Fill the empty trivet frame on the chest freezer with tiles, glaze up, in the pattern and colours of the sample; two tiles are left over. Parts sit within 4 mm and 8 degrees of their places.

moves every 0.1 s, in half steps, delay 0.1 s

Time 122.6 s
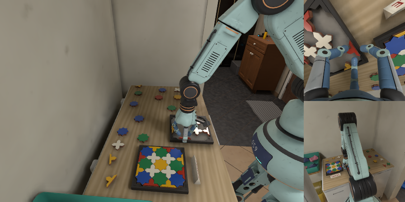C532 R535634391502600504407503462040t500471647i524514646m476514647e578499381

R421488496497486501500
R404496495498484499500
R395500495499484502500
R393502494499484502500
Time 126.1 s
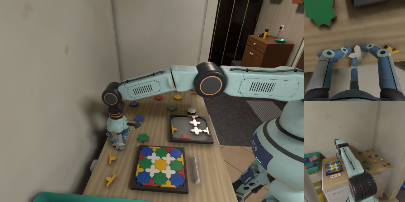C532 R462641388500600500429500429030t500483646i523513647m479512647e547562380

Rt500505500
Rt500505500
Rt500505500
Rt500505500
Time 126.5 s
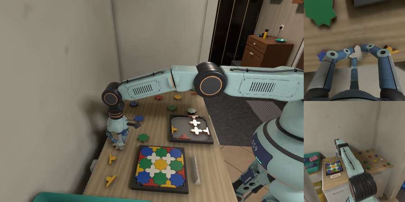C532 R462641388500600500429500429026t500489647i523513647m479513647e547562380

Rt500501499i497498499m502498499
Rt500502498i494496498m505496498
hold
Rt500503499i495498499
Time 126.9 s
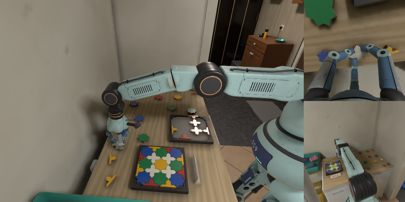C532 R462641388500600500429500429023t500491646i522513647m479512646e547562380

Rm505497499
R500498500
R500484500
R502468501
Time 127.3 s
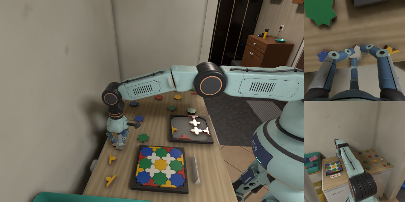C532 R462641388500600500429500429023t500492647i522513647m479512647e547561380

R522460506500502500500
R548462514
R570468519501502498500t500503498m506498497
R586484522501504498500t500504498i495498498m507497497
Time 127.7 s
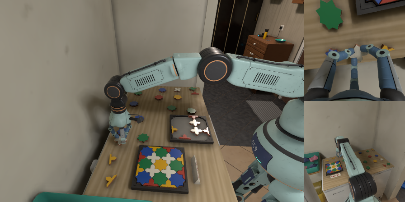C532 R467633389500600500429499430023t500492647i522513647m479512647e550545381

R597496524i494497498
R602498524499504497500
R602500524499504497500
R599500525499504497500
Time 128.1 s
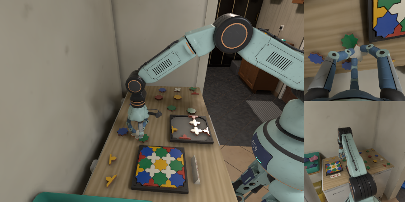C532 R487631394499600500427500432022t500492646i522512647m479512646e560522384

R599500525
R599500525501502498500
R598500526501504498500
R598500526499504497500
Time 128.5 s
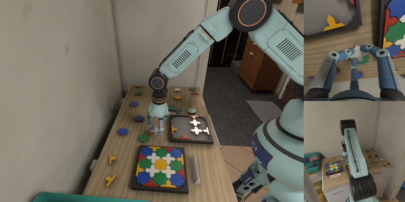C532 R508631399500600500425500434022t500492646i522512647m479512646e570508386

R599502525499504497500
R599502525
R585502521501502498500t500503499i495499498m505497498
R566502517501504498500t500502499
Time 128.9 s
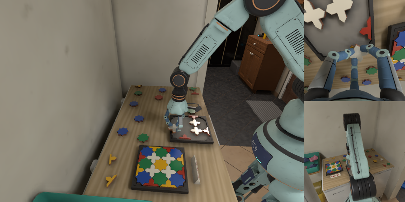C532 R530631404500600500424500436022t500492646i522512647m479512646e580499389

R540506511i496499498
R516510505
hold
R498504499
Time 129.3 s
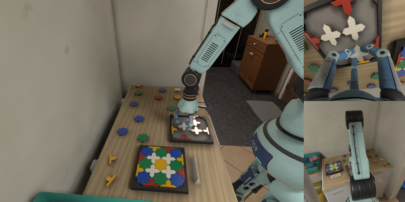C532 R540633407500600500422500437022t500492646i522513646m479512646e583497391

hold
hold
hold
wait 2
R500500500499498502500
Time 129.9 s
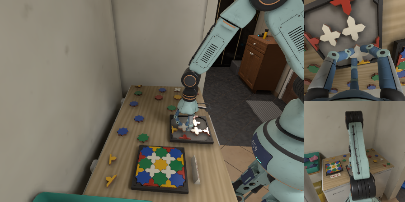C532 R540633407501600500422501437022t500492646i522513646m479512646e583497391

R500502500498496503500
R503504499498496503500
R503506499
R500508500
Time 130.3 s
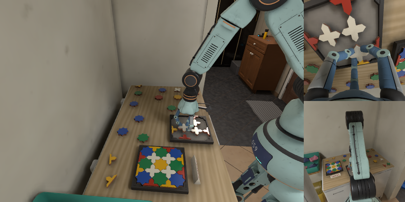C532 R540634407499600499424498435022t500492646i522513646m479512646e583497391

R500510500
R500510500i496498499m506498498
R500508500
R500508500
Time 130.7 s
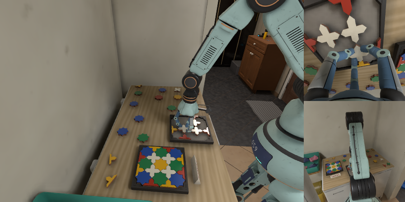C532 R540636407499600499424498435022t500492646i522513646m479512646e582498392

R500508500
R500508500
hold
hold
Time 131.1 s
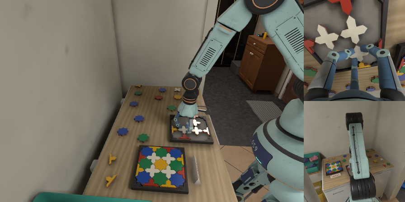C532 R540637407499600499424498435022t500492646i522513647m480512646e580499392

Ri496499499
Rt500501500i498499500m503499499
Rt500499500i501500500m499500500
Rt500498500i502501500m498501500
Rt500496500i504502500m496502500
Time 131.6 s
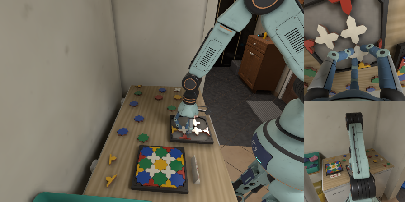C532 R540637407499600499424498435024t500491647i523513647m479513647e580499392

Rt500481500i510506500m490506500
Rt500481500i507505500m492505500
Ri502501500m497501500
Ri496498500m503498500
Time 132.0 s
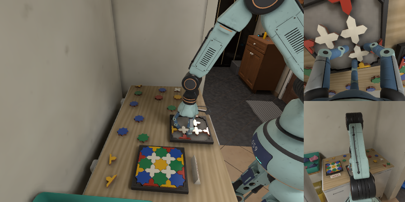C532 R540637407499600499424498435048t500473647i530518647m470518647e580499392

Ri495497500m504497500
hold
hold
hold
R497486498499502502500
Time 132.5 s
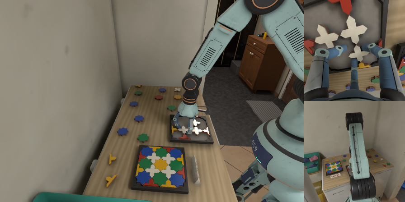C532 R540637407499600499424498435043t500471647i526515647m474515647e580499392

R488472493499508502500
R461474480500524500500
R430484465499540502500
R415492456499546502500
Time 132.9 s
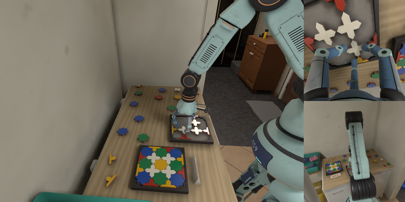C532 R536633405498600499419498442043t500470647i525515647m474515647e581498390

R410498455499548502500
R409500454498550503500
R409500454498550503500
R410500455496548502500
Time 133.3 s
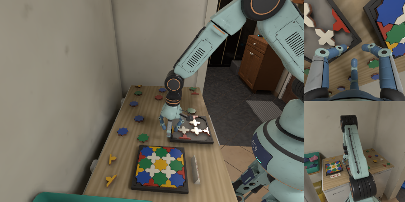C532 R516632395496600499403496475043t500471647i525515647m474515647e574503385

R409502454496550502500
R409502454497550505500
R409500454497548505500
R409500454496548502500
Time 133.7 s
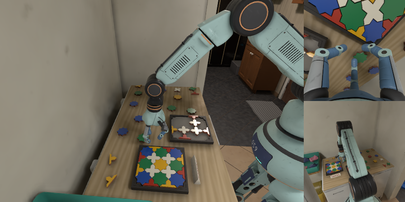C532 R496632386494600499401495512043t500471647i525515647m474515647e565513380

R410500455496550502500
R410502455497550505500
R409502454497548505500
R409502454495548504500
